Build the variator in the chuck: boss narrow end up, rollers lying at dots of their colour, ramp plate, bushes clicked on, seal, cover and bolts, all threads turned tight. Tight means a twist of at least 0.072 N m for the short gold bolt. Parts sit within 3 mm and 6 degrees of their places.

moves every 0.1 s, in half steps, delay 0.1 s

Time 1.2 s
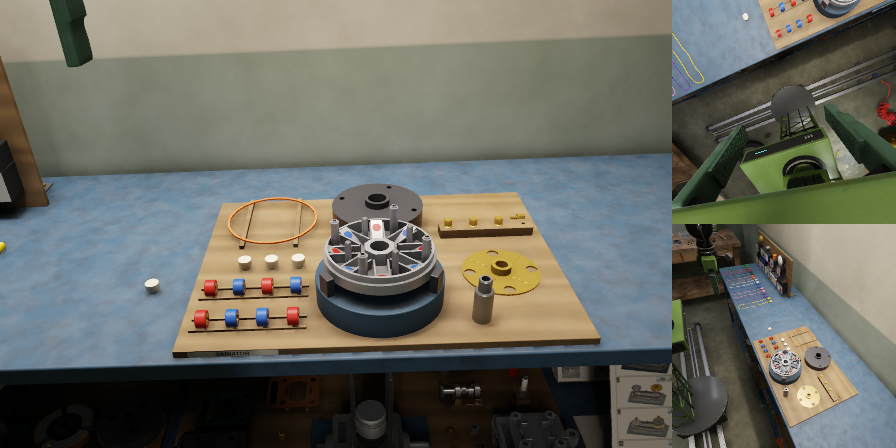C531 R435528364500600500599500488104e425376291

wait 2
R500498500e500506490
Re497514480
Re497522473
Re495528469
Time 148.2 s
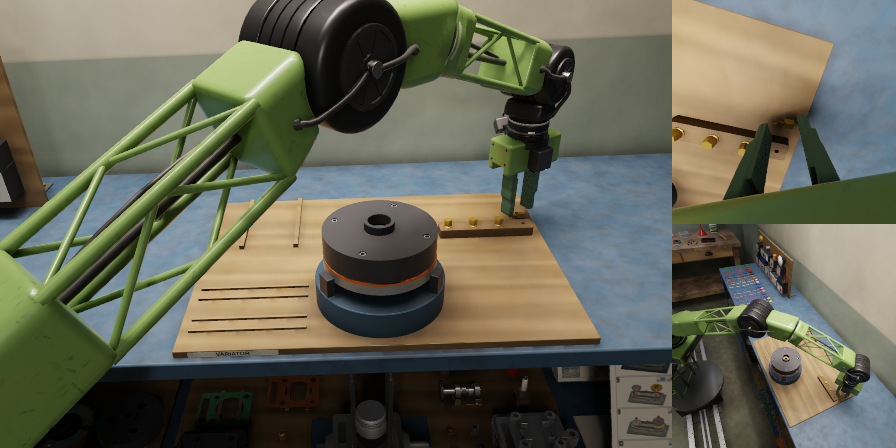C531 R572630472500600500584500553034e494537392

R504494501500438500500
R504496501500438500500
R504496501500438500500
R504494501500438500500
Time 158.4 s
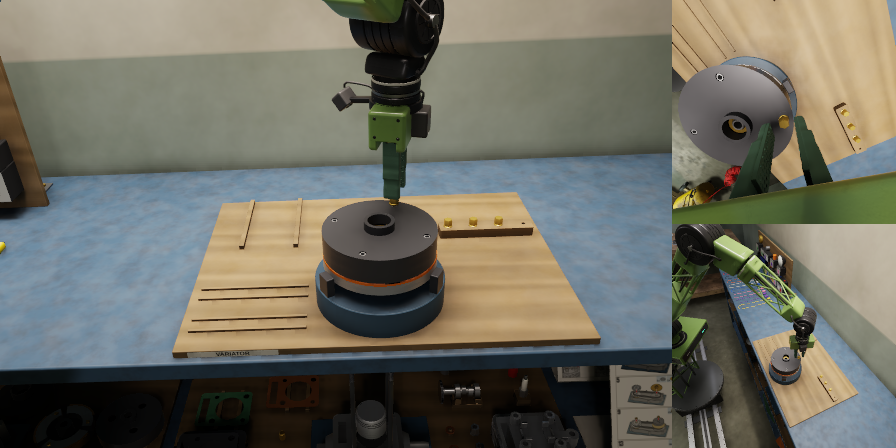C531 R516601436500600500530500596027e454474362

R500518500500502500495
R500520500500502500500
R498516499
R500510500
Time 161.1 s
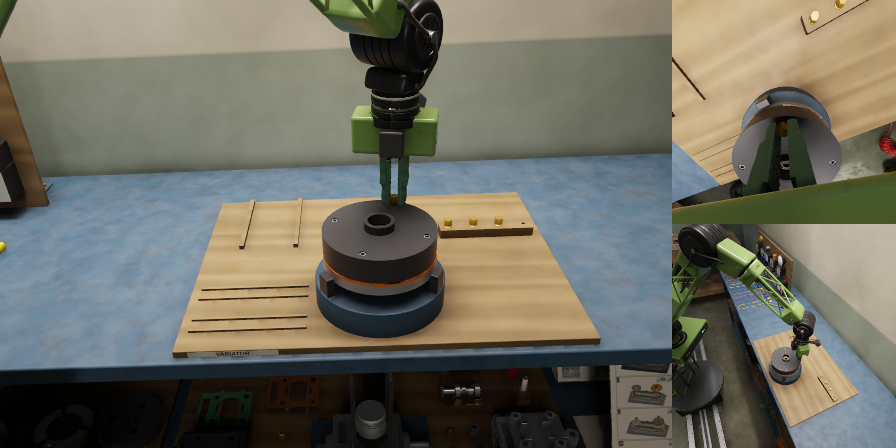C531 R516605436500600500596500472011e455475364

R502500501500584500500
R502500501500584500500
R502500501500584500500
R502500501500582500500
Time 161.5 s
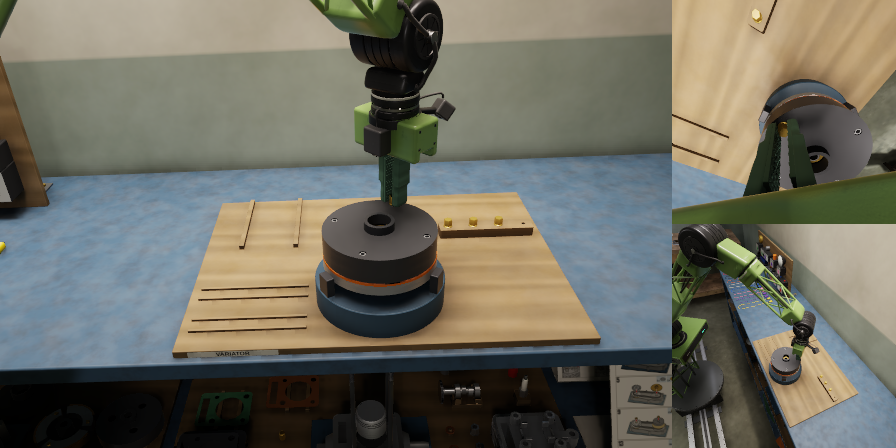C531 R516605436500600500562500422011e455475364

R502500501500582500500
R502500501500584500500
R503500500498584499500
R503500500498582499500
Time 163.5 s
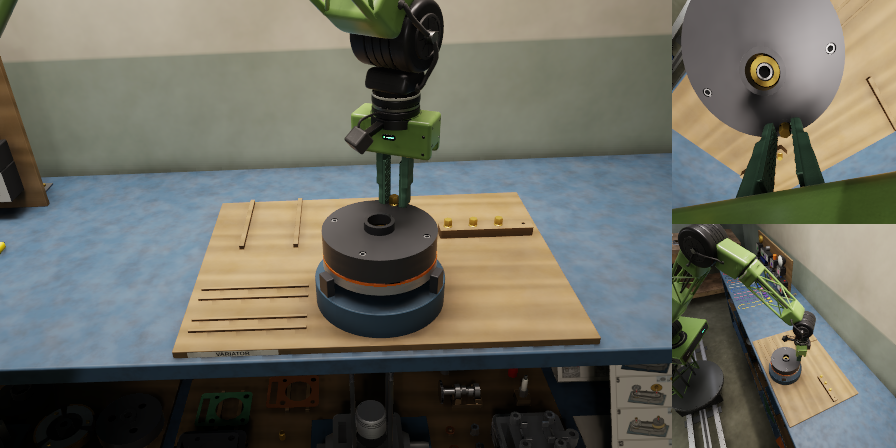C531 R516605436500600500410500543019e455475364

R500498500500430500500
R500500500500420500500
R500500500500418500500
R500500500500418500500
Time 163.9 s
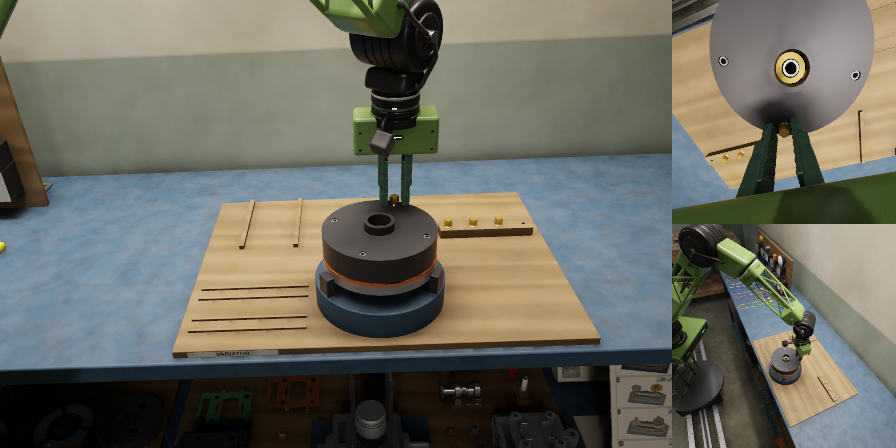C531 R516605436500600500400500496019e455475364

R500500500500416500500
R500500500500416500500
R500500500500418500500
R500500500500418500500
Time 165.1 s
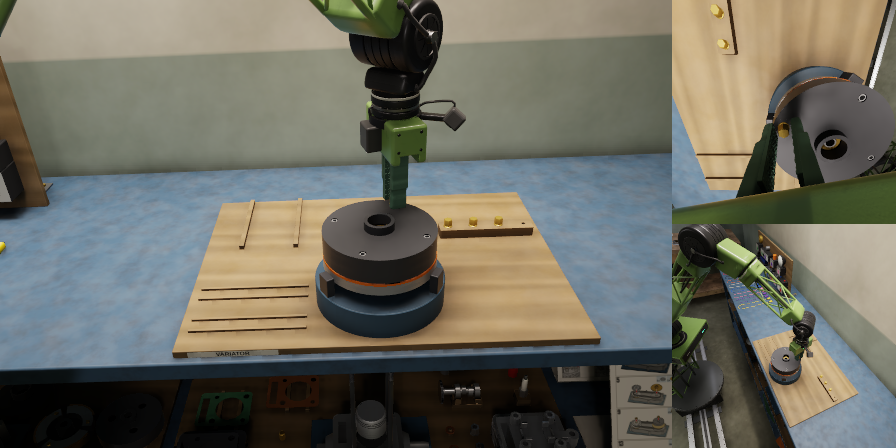C531 R516605436500600500533500406019e455475364

R500500500500416500500
R500500500500416500500
R500500500498418499500
R500500500498418499500
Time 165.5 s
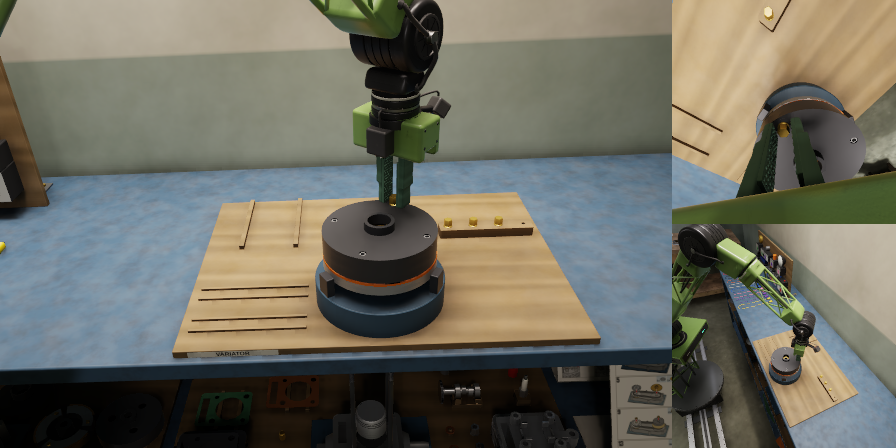C531 R516605436500600501582500442019e455475364

R500500500500418500500
R500500500500416500500
R500500500500416500500
R500500500500418500500
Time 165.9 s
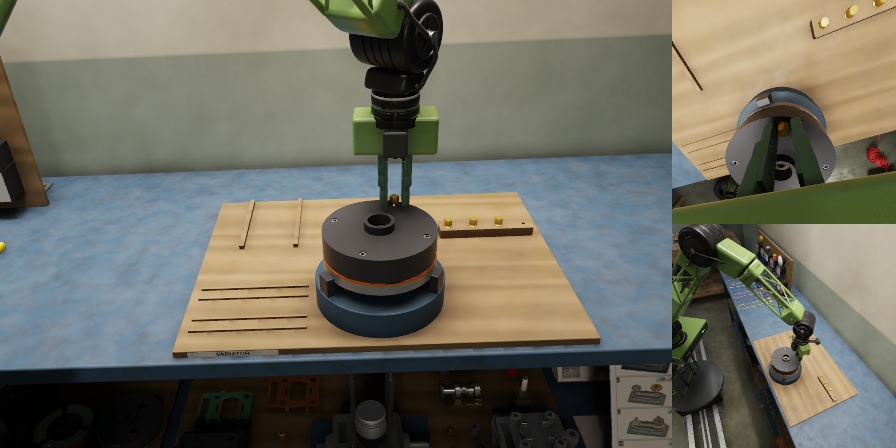C531 R516605436500600500600500500019e455475364

R500500500500418500500
R500500500500416500500
R500500500500416500500
R500500500500418500500
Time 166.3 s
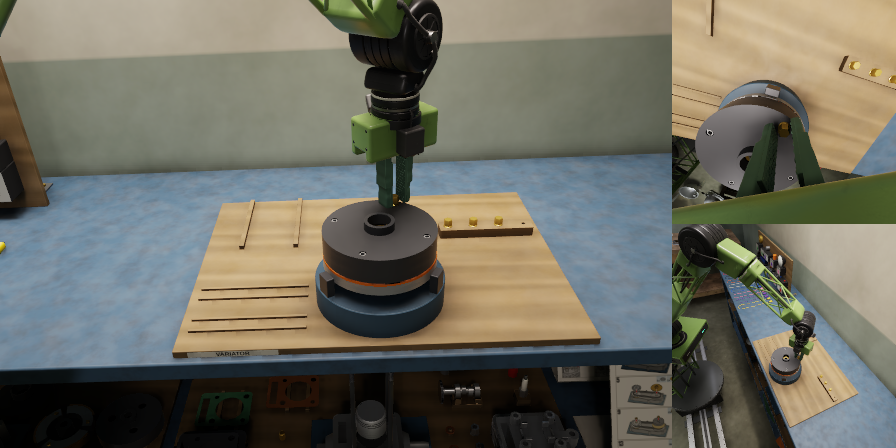C531 R516605436500600500581500558019e455475364

R500500500500418500500
R500500500500418500500
R500500500500420500500
R500500500500430500500
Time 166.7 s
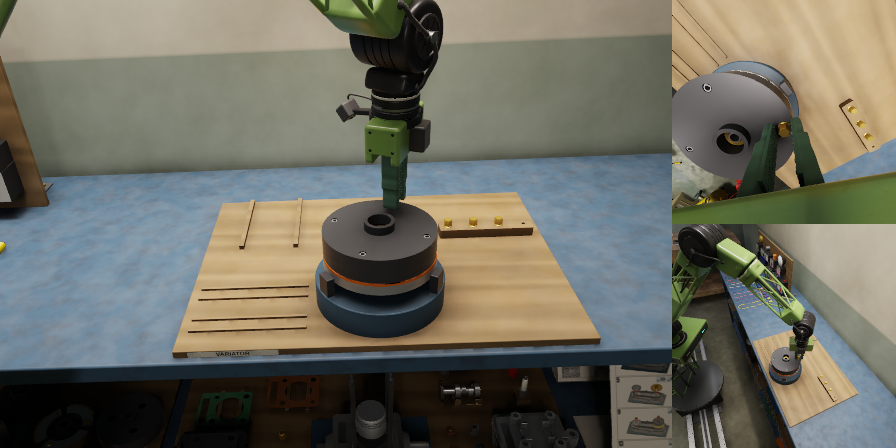C531 R516605436500600500533500594019e455475364

R500500500500448500500
R500500500500472500500
hold
hold
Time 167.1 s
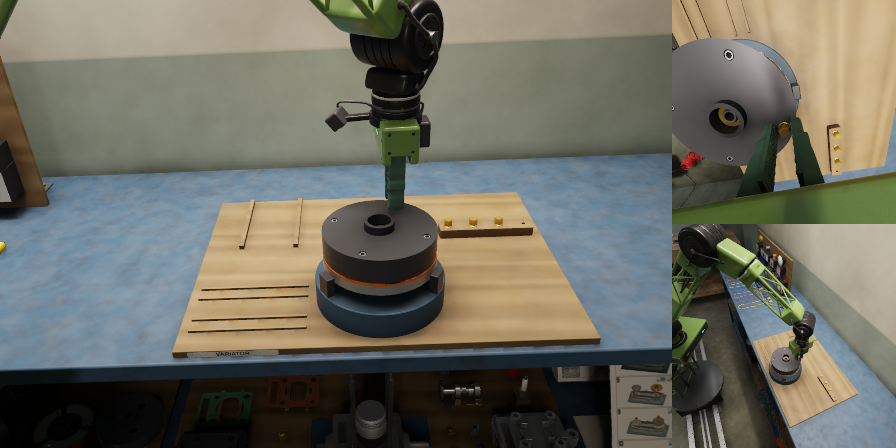C531 R516605436500600500494500600019e455475364

R500500500500504500490
R500500500500510500500
R500500500500524500500
R500500500500542500500
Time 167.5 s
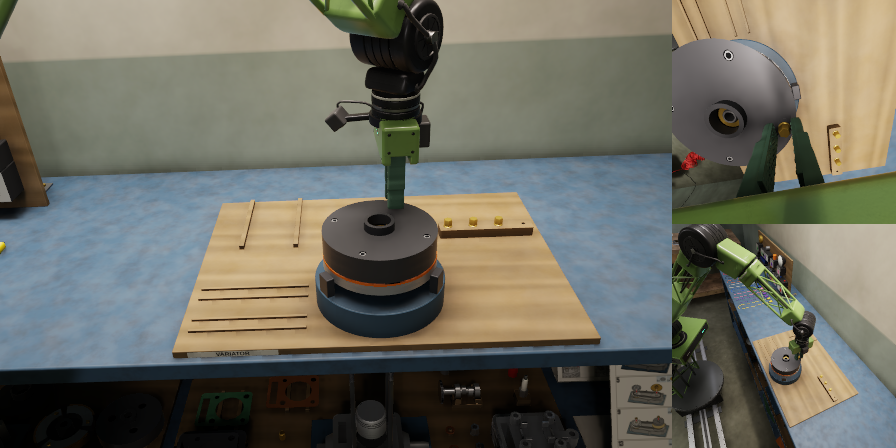C531 R516605436500600500497500600019e455475364

R500500500500560500500
R500500500500574500500
R500498500500582500500
R500498500500582500497
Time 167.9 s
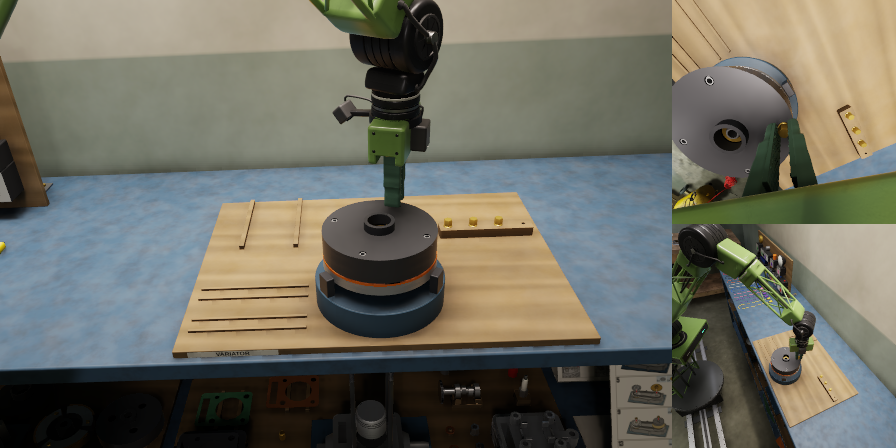C531 R516605436500600500538500592012e455475364

R500500500500582500497
R500498500500584500497
R500498500500584500497
R500498500500582500505
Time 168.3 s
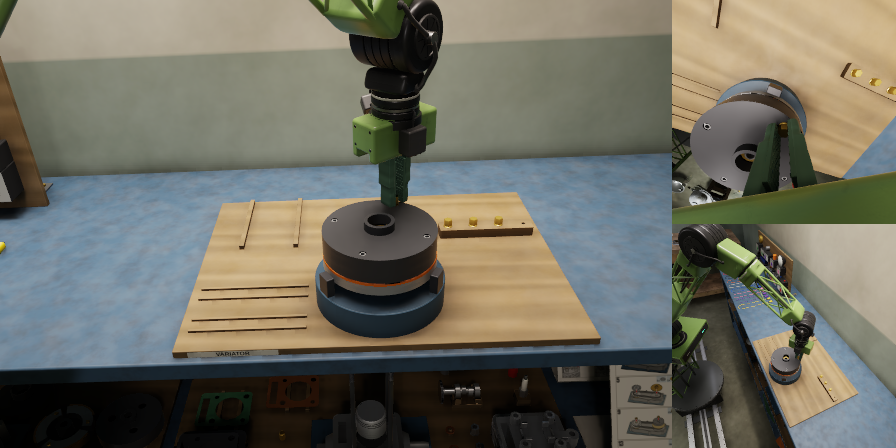C531 R516605436500600500585500553012e455475364

R500498500500582500500
R500498500500582500500
R500498500500582500500
R500498500500582500500
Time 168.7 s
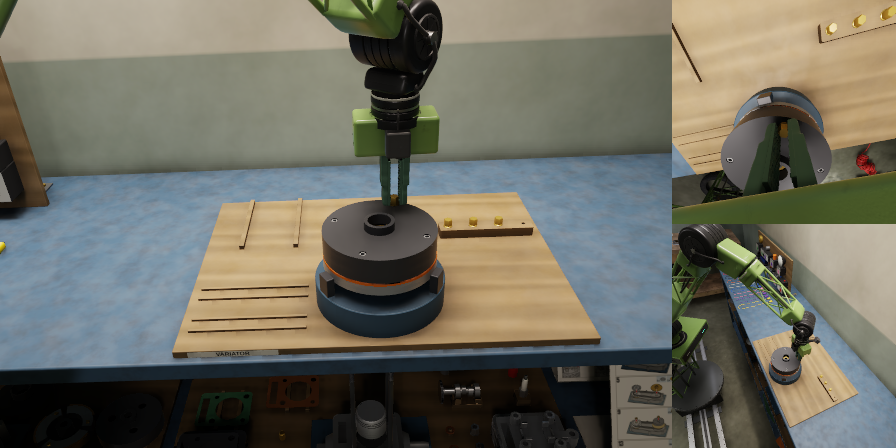C531 R516605436500600500600500495012e455475364

R500498500500584500500
R500498500500584500500
R500498500500582500500
R500498500500582500500
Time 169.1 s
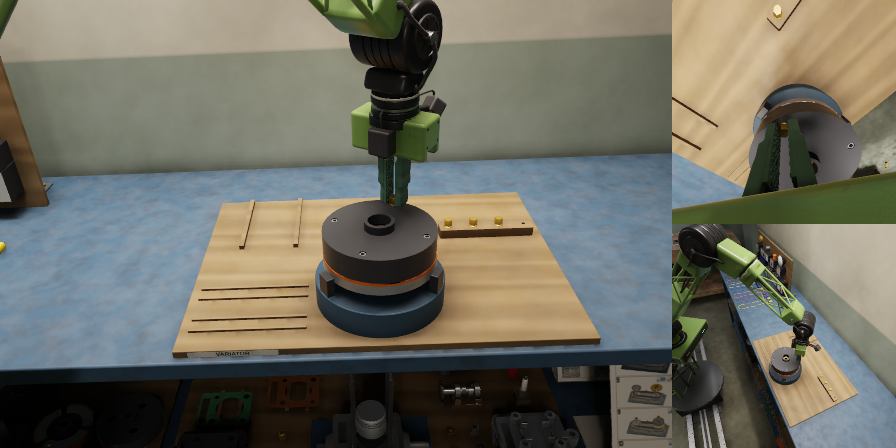C531 R516606436500600500573500432012e455475364

R500498500500582500500
R500498500500582500500
R500498500500582500500
R500498500500584500500
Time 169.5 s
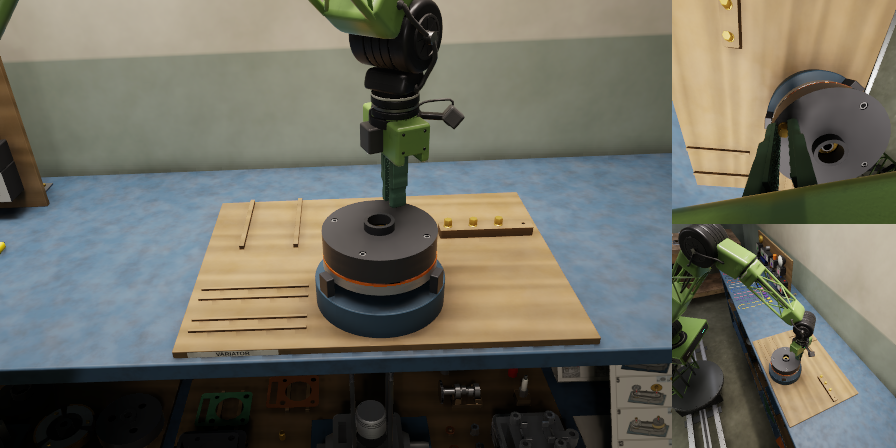C531 R516606436500600500528500404012e455476364

R500498500500584500500
R500498500500582500500
R500498500500582500500
R500498500500582500500
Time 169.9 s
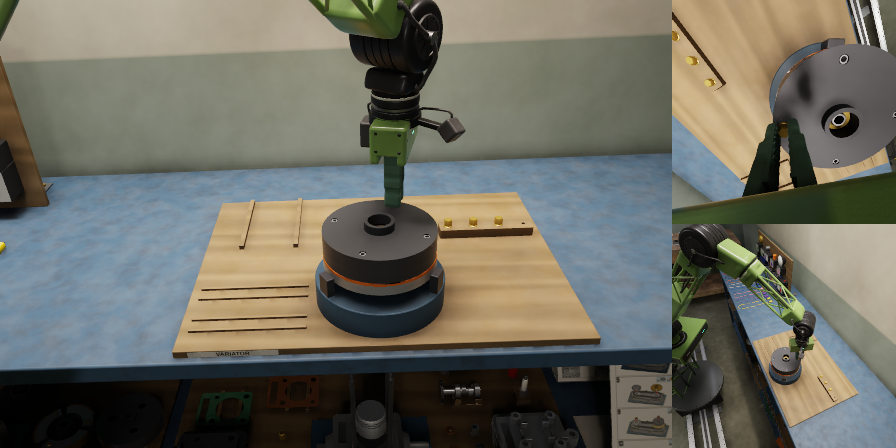C531 R516606436500600500467500405012e455476364

R500498500500582500500
R500498500500582500500
R500498500500584500500
R500498500500584500500
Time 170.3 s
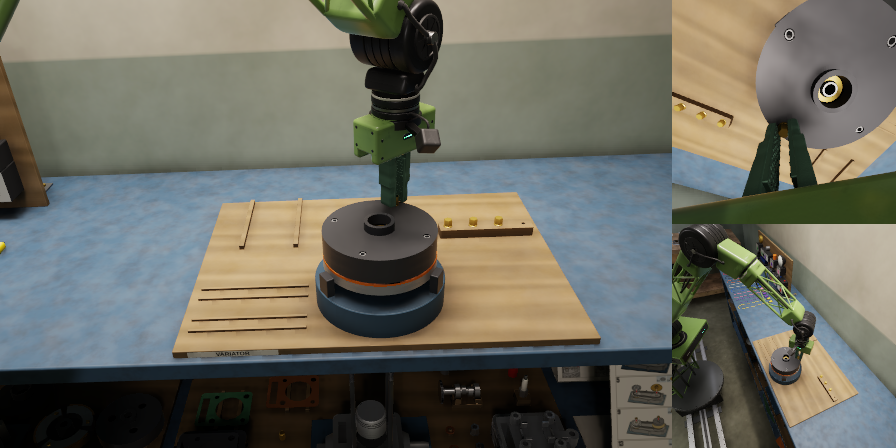C531 R516606436500600500419500442012e455476364

R501498498500582500500
R500498500500582500500
R500498500500582500500
R500498500498572499500
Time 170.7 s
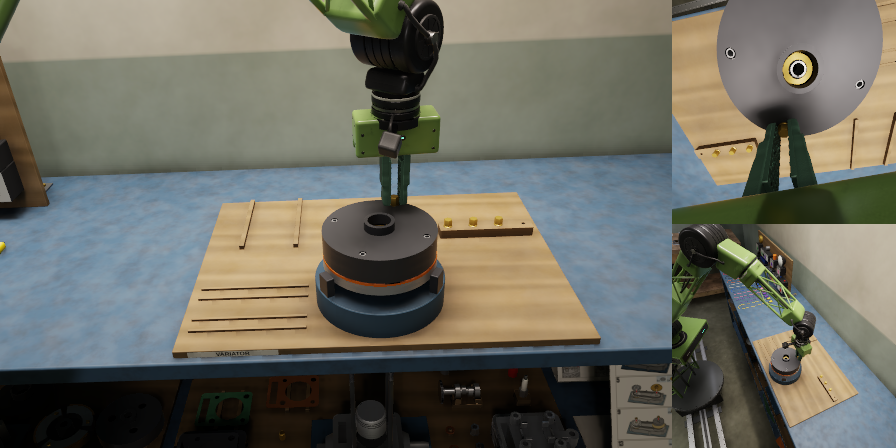C531 R516606436500600500400500500012e455476364

R500498500498560499510
R500500500500540500507
R500500500500518500500
R500500500500488500500
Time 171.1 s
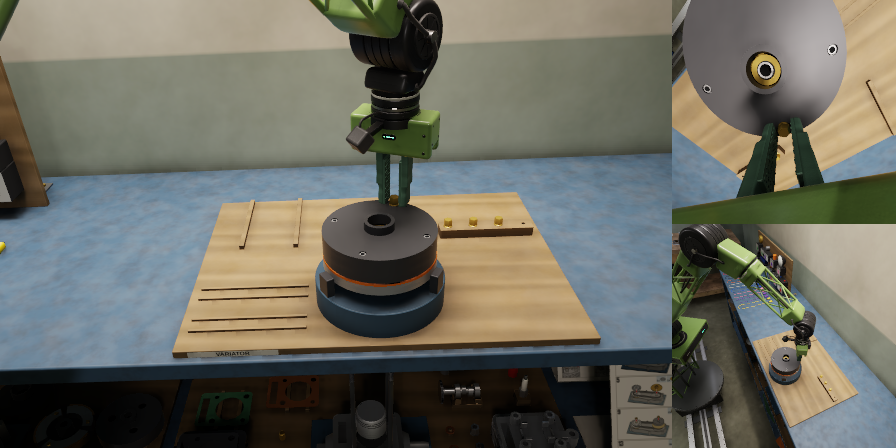C531 R516605436500600500409500542020e455476364

R500500500500462500500
R501500498500440500500
R500500500500424500500
R500500500500418500500
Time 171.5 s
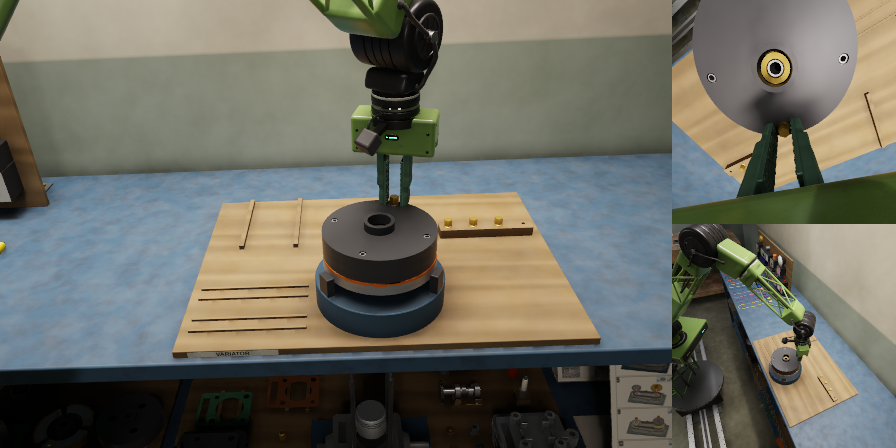C531 R516605436500600500402500520018e455476364

R500500500500418500500
R500500500500418500500
R500500500500416500500
R500500500500416500500
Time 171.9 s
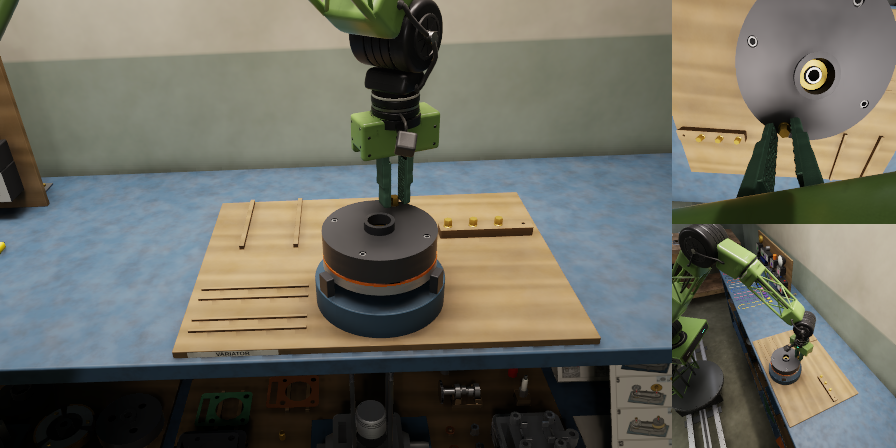C531 R516605436500600500408500460018e455476364

R500500500500418500500
R500500500500418500500
R500500500499416502500
R500500500499416502500
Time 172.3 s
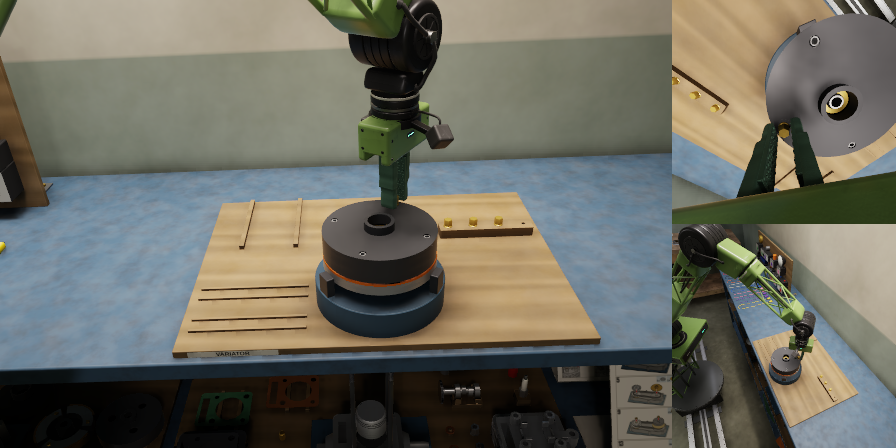C531 R516605436501600500449500414018e455475364

R500500500500418500500
R500500500500418500500
R500500500500416500500
R500500500500416500500
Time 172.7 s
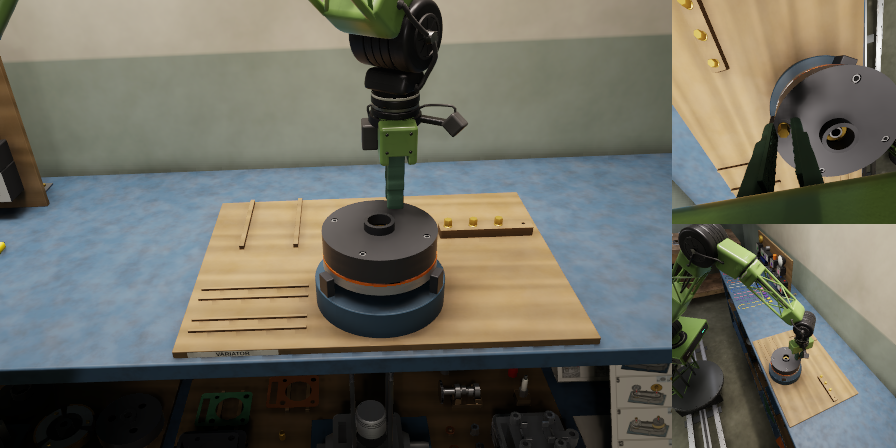C531 R516605436500600500508500400018e455476364

R500500500500418500500
R500500500500418500500
R500500500500416500500
R500498500500416500500
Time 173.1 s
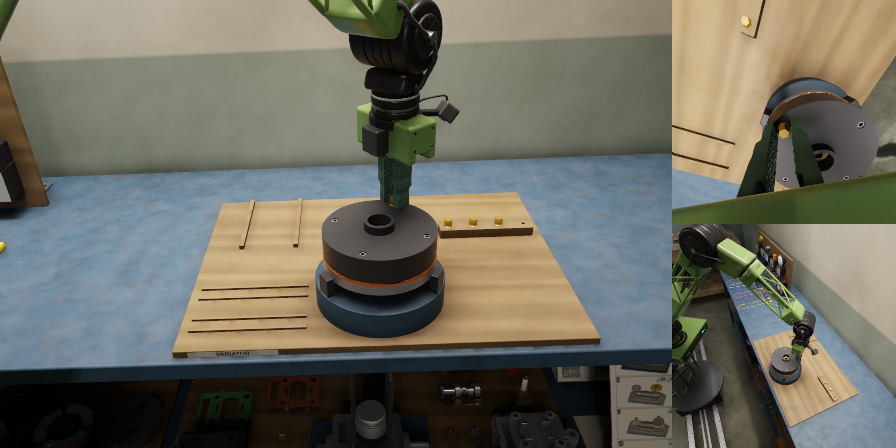C531 R516606436500600500564500424018e455476364

R500500500499418502500
R500500500500418500500
R500500500500418500500
R500500500500416500500
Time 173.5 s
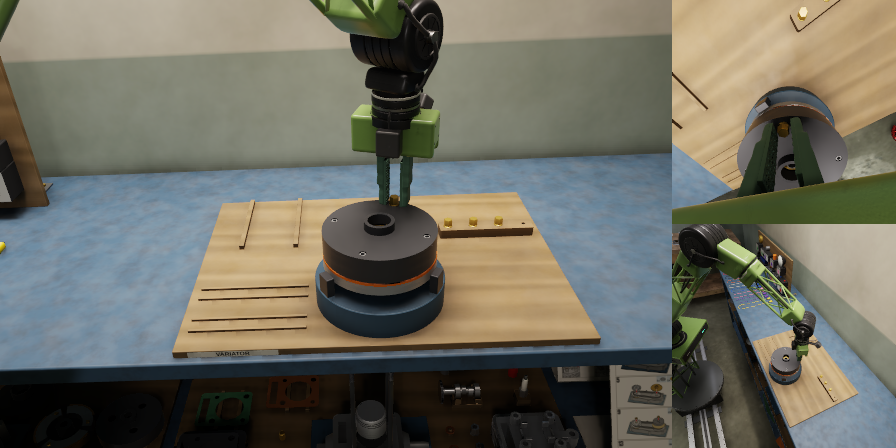C531 R516606436500600500597500475018e455476364

R500500500500416500500
R500500500500418500500
R500500500500418500500
R500502500500416500500
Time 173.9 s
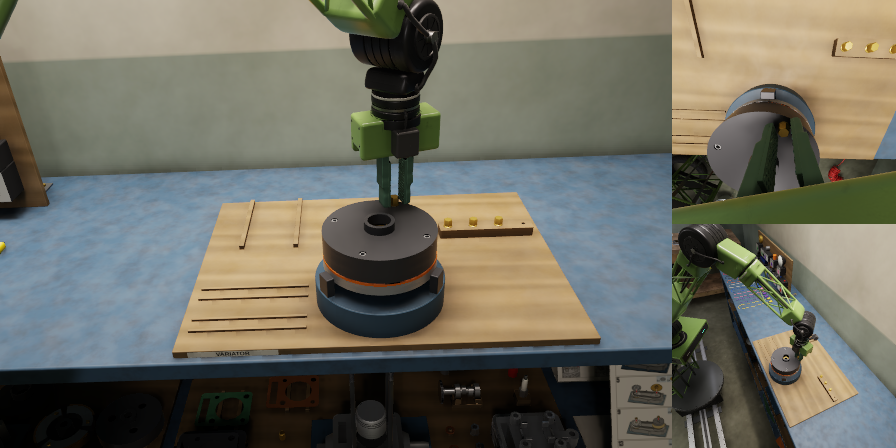C531 R516605436500600500590500543018e455476364

R500500500500416500500
R500498500500418500500
R500500500500418500500
R500500500500418500500
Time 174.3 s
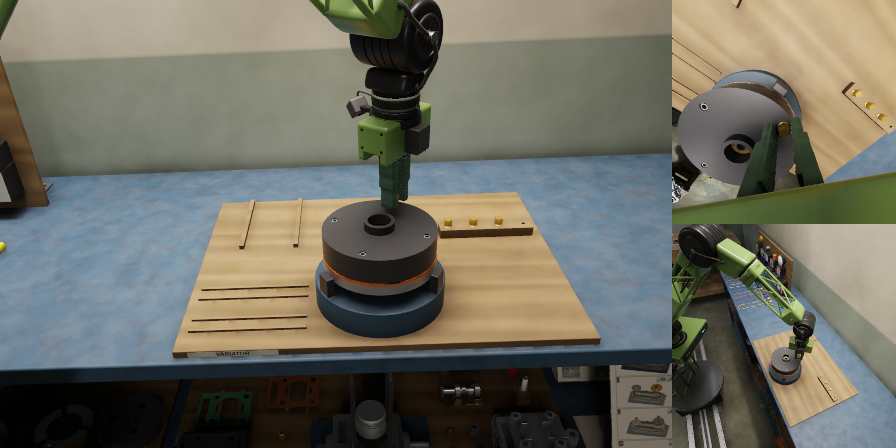C531 R516605436500600500555500584018e455475364

R500500500500424500500
R500500500500436500500
R500500500500458500500
R500500500500482500500
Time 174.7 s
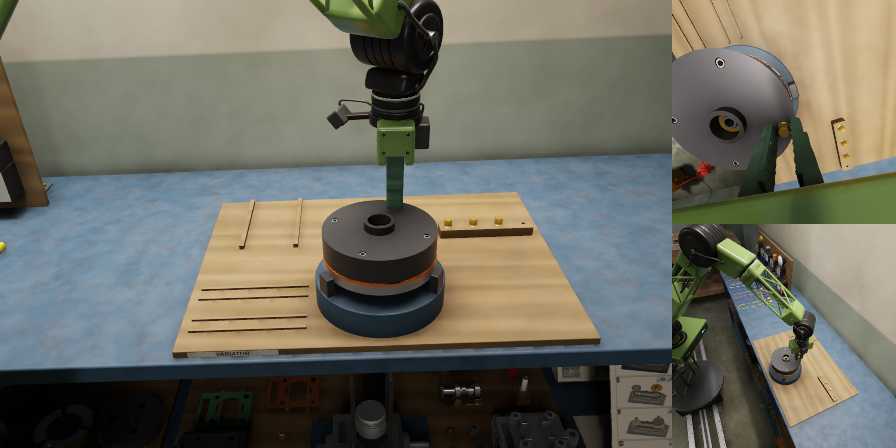C531 R516605436500600500503500600018e455476364

hold
hold
R500500500500504500490
R500500500500508500500
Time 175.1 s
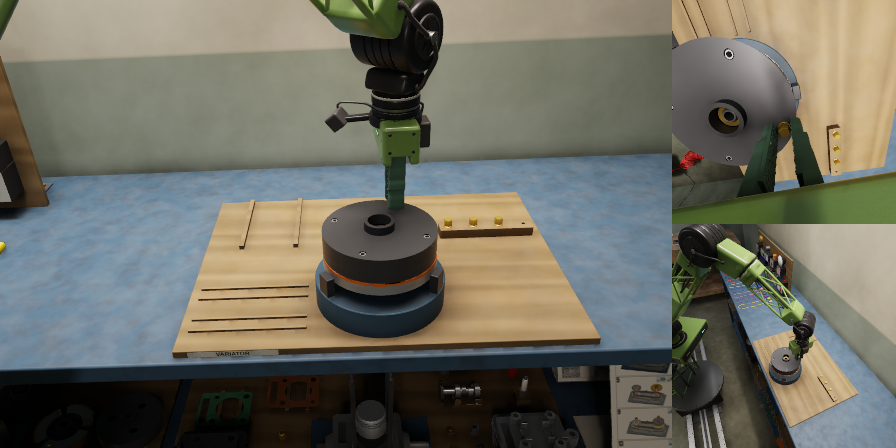C531 R516605436500600500495500600018e455476364

R500500500500524500500
R500500500500542500500
R500500500500560500500
R500500500500574500500
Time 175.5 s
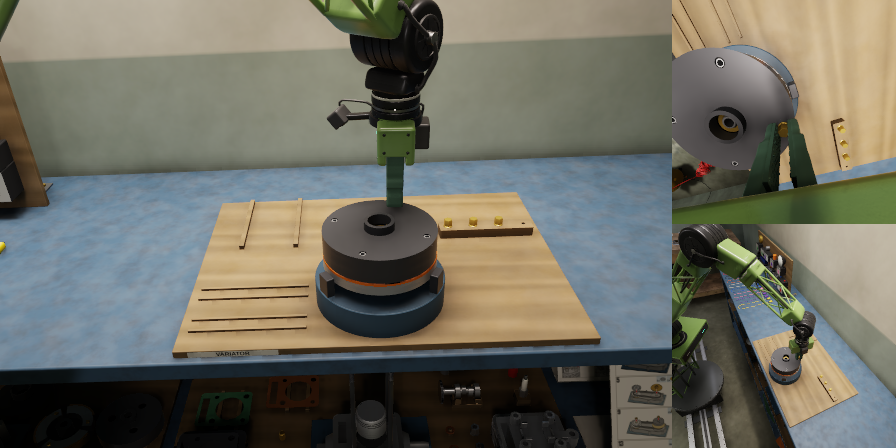C531 R516606436500600500512500599012e455476364

R500498500500582500500
R500498500500582500500
R500500500500582500500
R500498500500582500500
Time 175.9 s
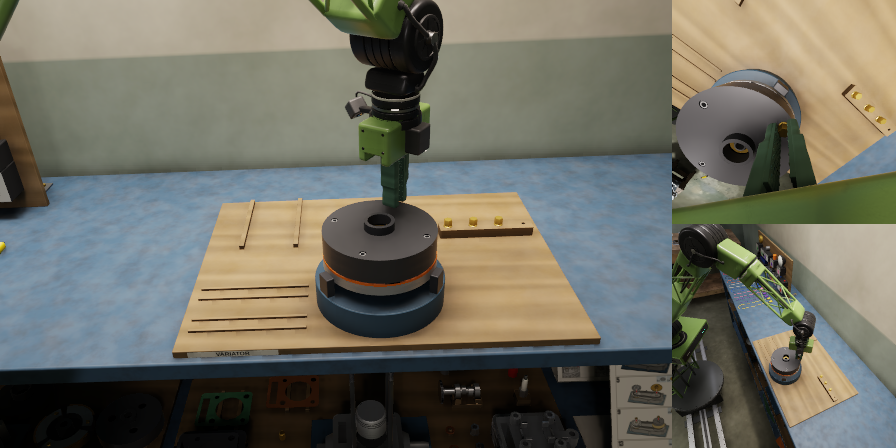C531 R516606436500600500564500576011e455476364

R500498500500582500500
R500498500500584500500
R500498500500584500500
R500500500500582500500
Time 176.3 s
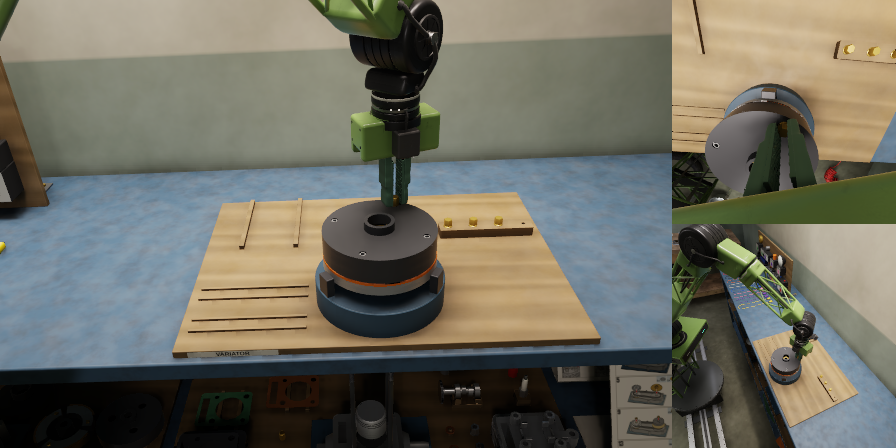C531 R516606436500600500597500525011e455476364

R500498500500582500500
R500498500500582500500
R500498500500582500500
R500498500500582500500
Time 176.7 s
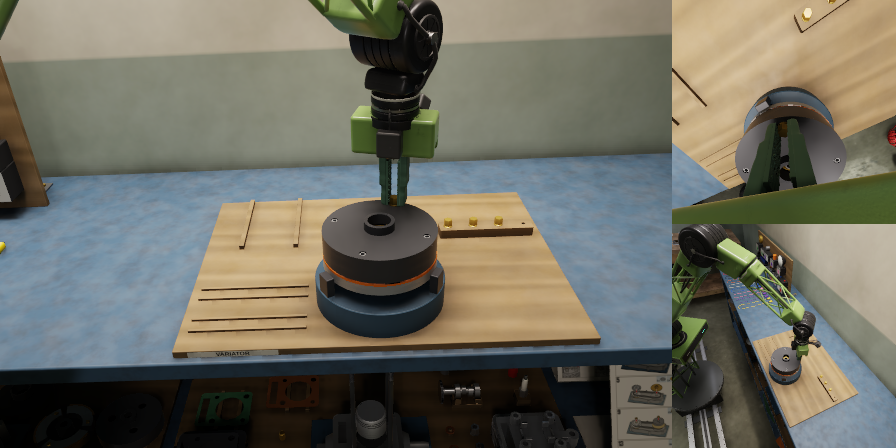C531 R516606436500600500594500465011e455475364

R502498501500584500500
R502500501500584500500
R502498501500582500500
R502498501500582500500
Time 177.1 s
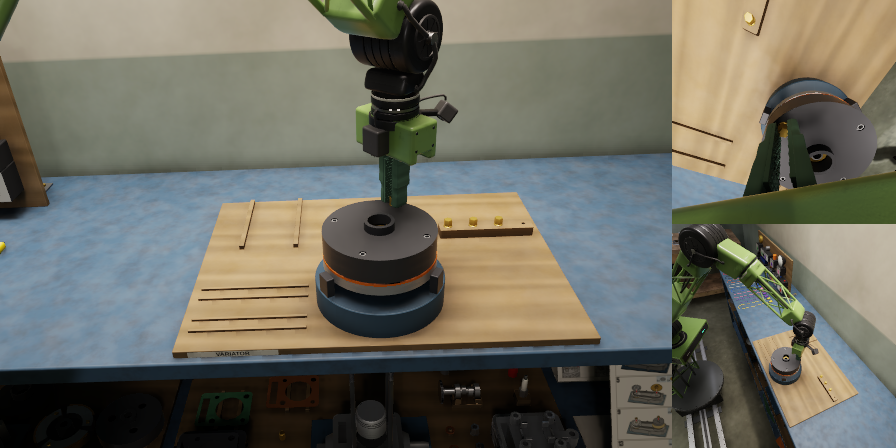C531 R516606436500600500556500417011e455476364

R502498501500582500500
R502500501500582500500
R502500501500582500500
R501498498500584500500
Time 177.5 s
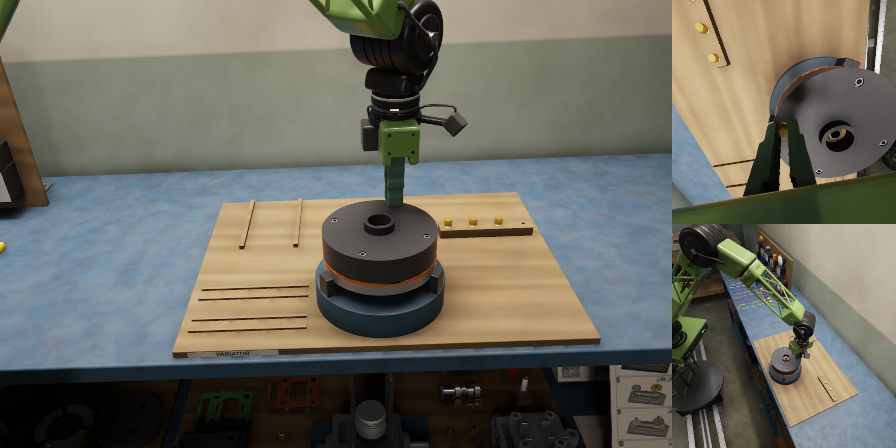C531 R516606436500600500498500400011e455476364

R501498498498584499500
R501498498498582499500
R501500498500582500500
R501500498501582498500
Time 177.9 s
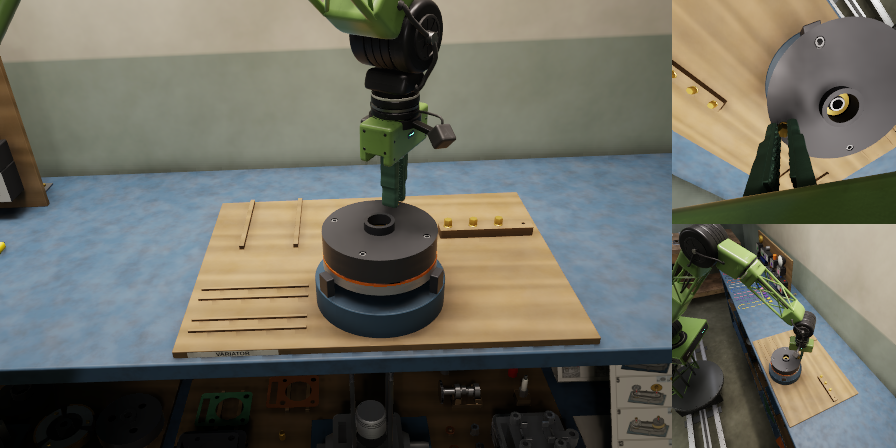C531 R516606436500600500440500420011e455476364

R501500498500582500500
R501498498500584500500
R501498498498584499500
R501500498498582499500
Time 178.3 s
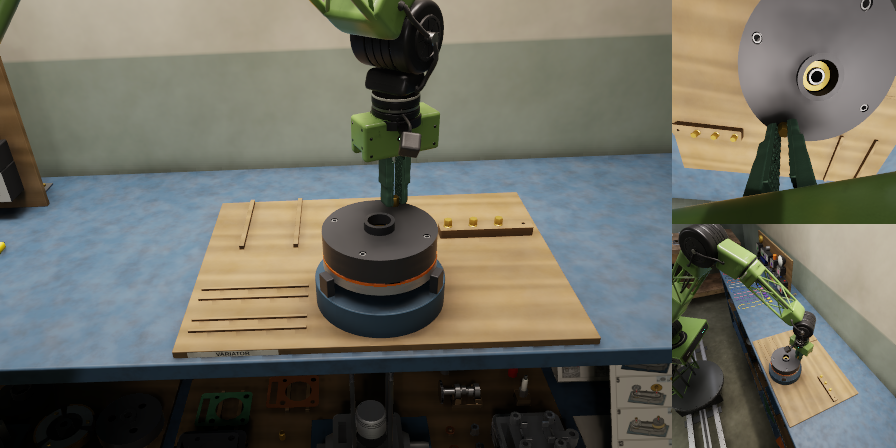C531 R516606437500600500405500469011e455476364

R501500498500582500500
R501500498500572500500
R501500498500560500508
R500500500500540500500
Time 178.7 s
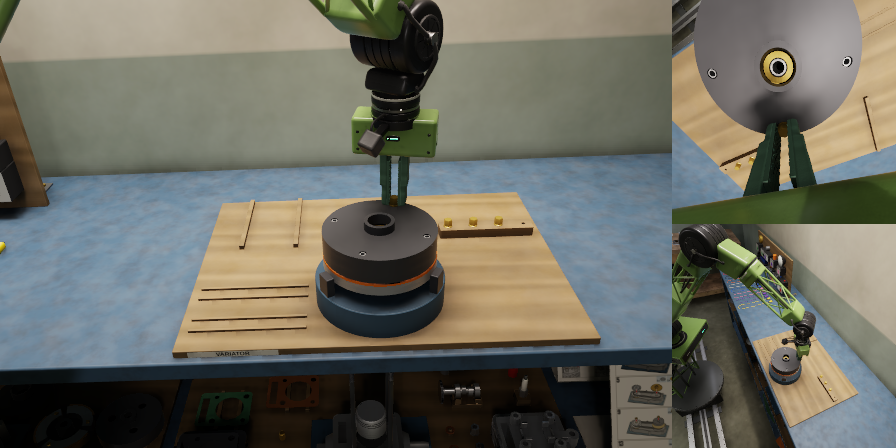C531 R516606437500600500404500527011e455476364

R500500500500518500500
R500500500500488500500
R498500499500462500500
R498500499500440500500
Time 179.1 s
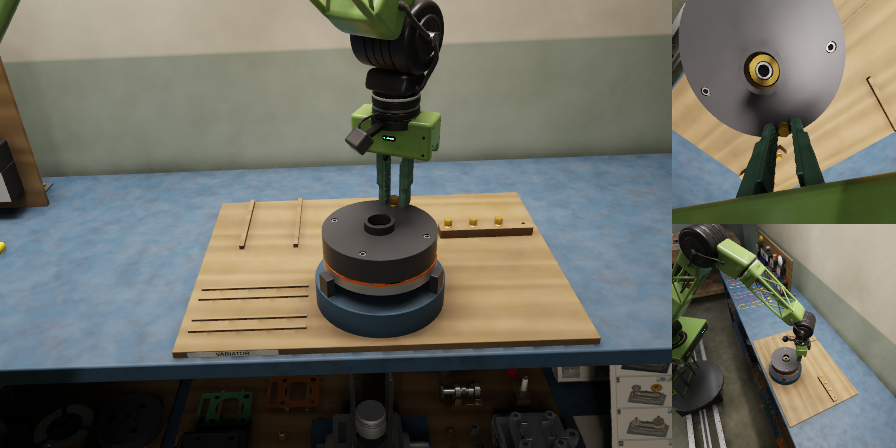C531 R516606436500600500409500541019e456476364

R500500500500424500500
R500500500500418500500
R500500500500416500500
R500500500500416500500
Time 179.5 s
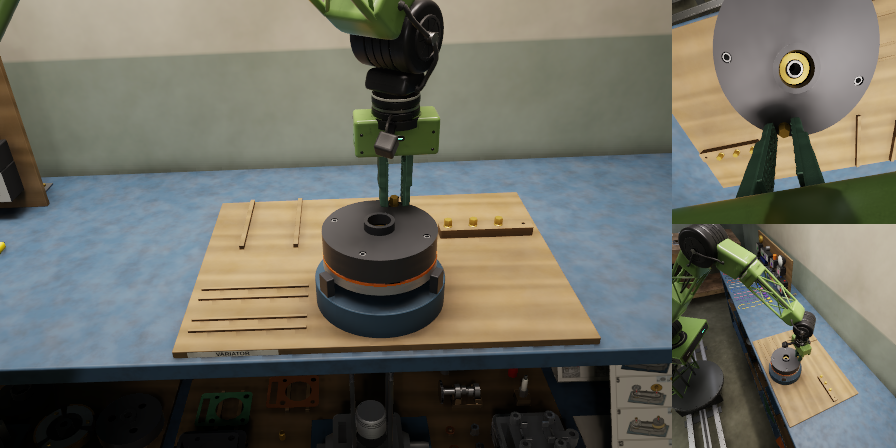C531 R516606436500600500401500490019e455476364

R500500500500418500500
R500500500500418500500
R500500500500416500500
R500500500500416500500
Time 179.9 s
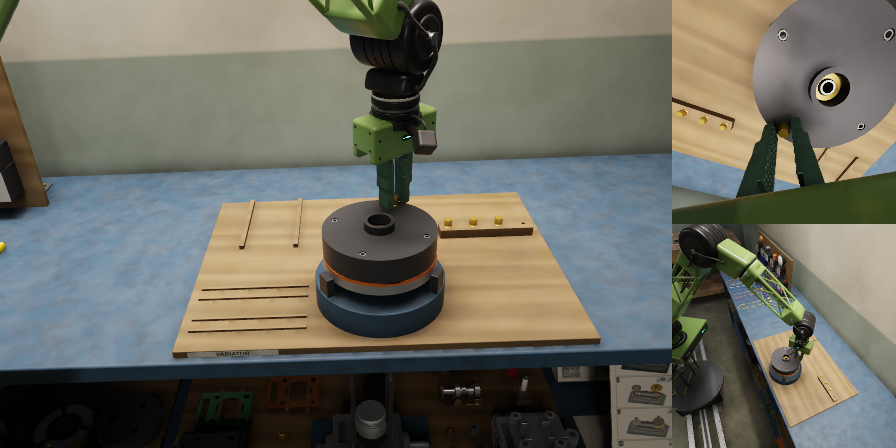C531 R516606436500600500425500434019e455476364

R500500500500418500500
R500500500500418500500
R500500500500418500500
R500500500500416500500
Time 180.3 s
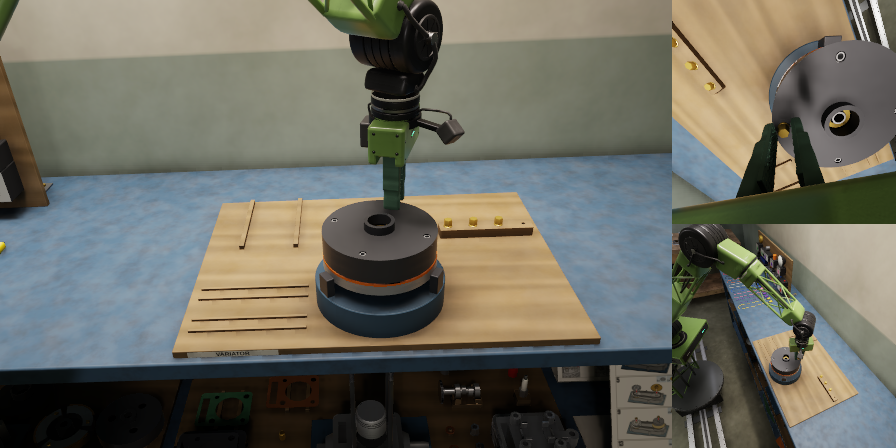C531 R516606436500600500477500403019e455476364

R500498500500416500500
R500500500500418500500
R500500500500418500500
R500500500500416500500
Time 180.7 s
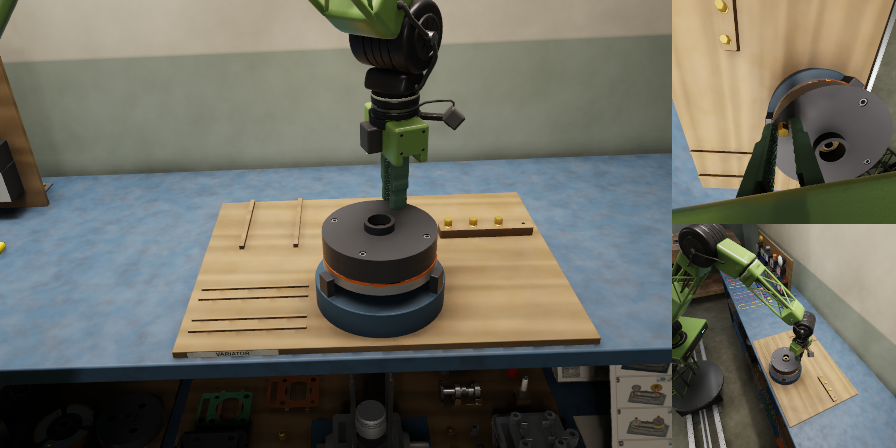C531 R516606436500600500545500411019e455476364

R500500500500416500500
R500500500500418500500
R500500500500418500500
R500500500500418500500
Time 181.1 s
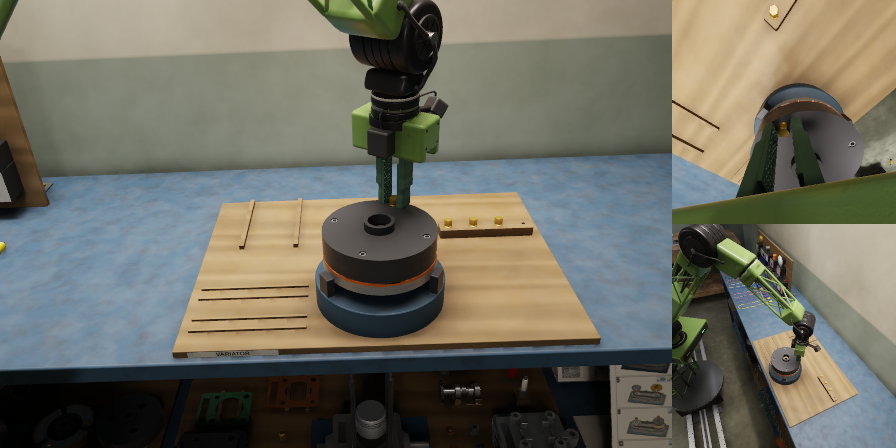C531 R516606436500600500585500447019e455475364

R500500500500416500500
R500500500500416500500
R500500500500418500500
R500500500500418500500
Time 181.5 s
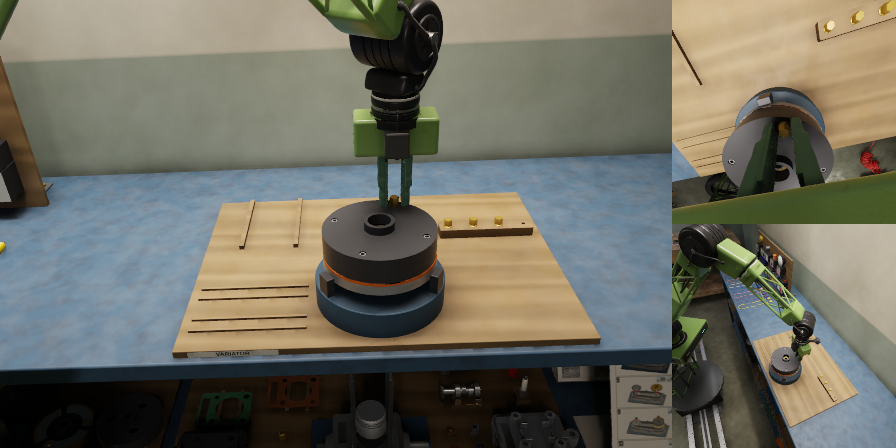C531 R516606436500600500600500506019e455475364

R500500500500416500500
R500500500500416500500
R500500500500418500500
R500500500500418500500
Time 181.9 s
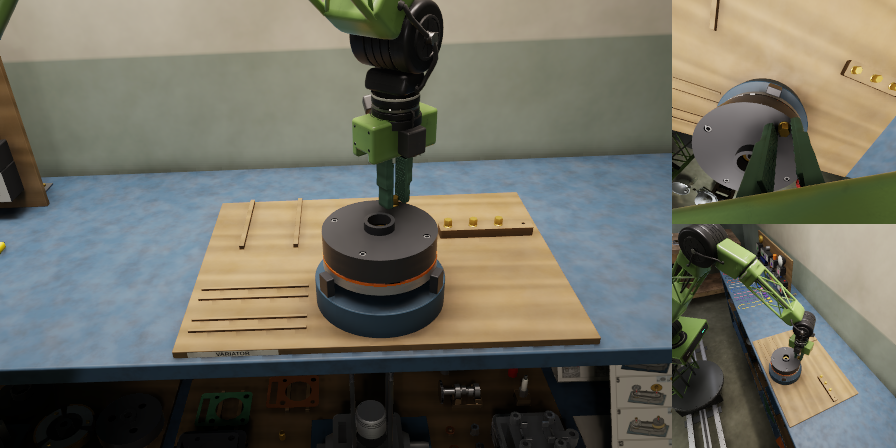C531 R516606436500600500578500563019e455476364

R500500500500418500500
R500500500500416500500
R500500500500424500500
R500498500500436500500
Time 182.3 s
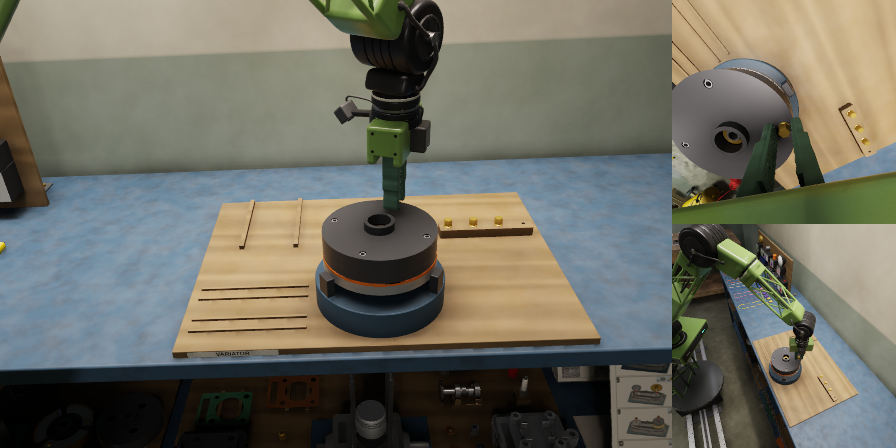C531 R516606436500600500527500596019e455476364

R500500500500458500500
R500500500500482500500
hold
hold
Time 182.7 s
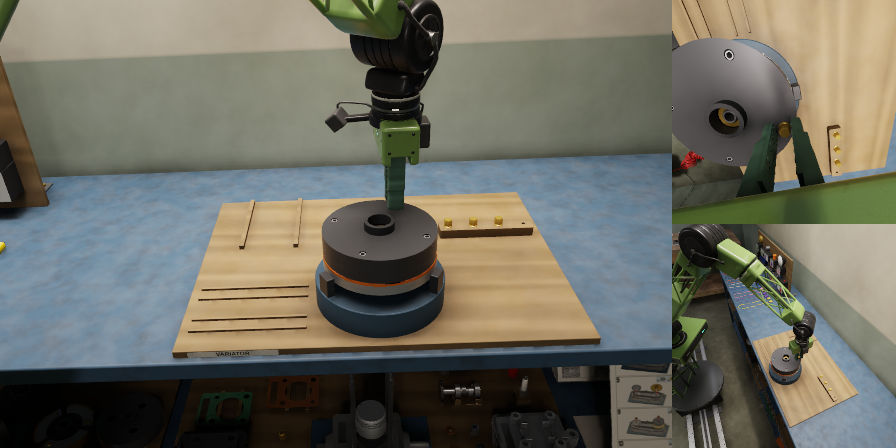C531 R516606436500600500494500600019e455476364

R500500500500504500489
R500500500500508500500
R500500500500524500500
R500500500500542500500
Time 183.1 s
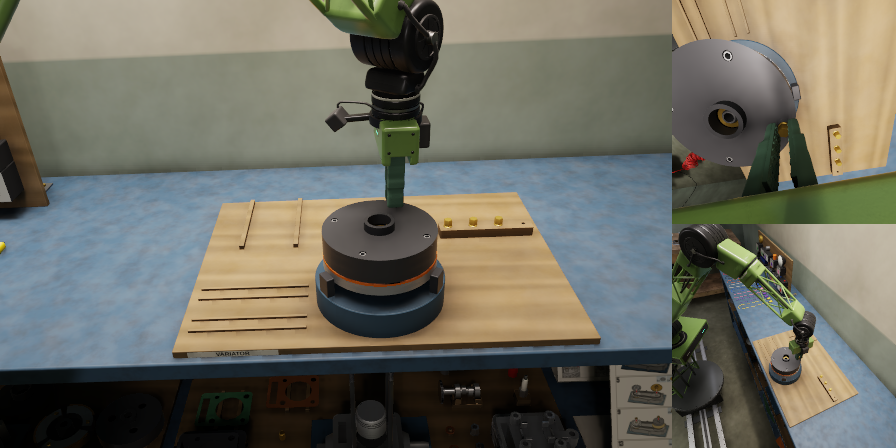C531 R516606436500600500497500600012e455476364

R500500500500560500500
R500500500500574500500
R500500500500582500500
R500500500500582500500
